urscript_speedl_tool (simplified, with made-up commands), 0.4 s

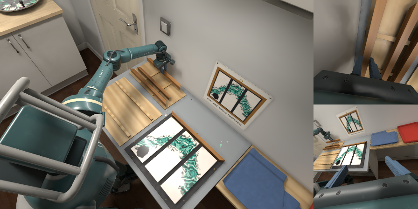R 65 652 -166, 46 48 75, 81 12 -58, 110. L 41 870 862, 11 99 9, -78 14 -61, 20. Base. Camera 958, 0 83 56, 100 1 0

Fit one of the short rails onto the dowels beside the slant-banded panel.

right: speedl(in_tool([0.000, 0.000, 0.000, 0.00, 0.00, 0.00]), a=5)
right: rq_move(0)
left: speedl(in_tool([0.000, 0.000, -0.010, 0.00, 0.00, 0.00]), a=5)
left: rq_move(254)
set_base([0.000, 0.000, 0.000])
